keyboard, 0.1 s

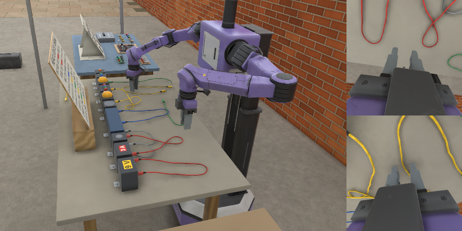R -200 735 1687, -1 100 0, 41 0 91, 27. L 81 622 1086, 0 100 0, -30 0 95, 30. Base. Camera 1569, 2 47 88, 100 -5 0

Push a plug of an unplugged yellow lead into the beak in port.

R> d5 r16 w3 q5
